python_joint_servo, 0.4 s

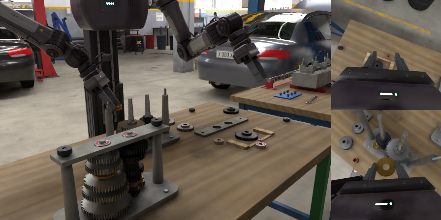R joints 58 73 -114 133 -10 -29 -122, 306 -119 148, 33 46 -82, 81 -58 0, 53. L joints 13 19 -11 102 11 -84 -150, 593 302 245, 50 27 -82, 47 -88 0, 53. Torso joints 858. Base. Camera 1292 -513 439, -82 50 -29, 53 85 -1
right.servo_j([1.016, 1.272, -1.990, 2.317, -0.167, -0.508, -2.133])
right.gripper.move(0.053)
left.servo_j([0.224, 0.330, -0.197, 1.789, 0.184, -1.475, -2.616])
left.gripper.move(0.053)
torso.move(0.858)
base.move(0.000, 0.000, 0.000)

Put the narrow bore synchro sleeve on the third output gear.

right.servo_j([1.255, 1.188, -1.813, 2.362, -0.576, -0.534, -1.627])
right.gripper.move(0.043)
left.servo_j([0.224, 0.330, -0.196, 1.790, 0.184, -1.475, -2.617])
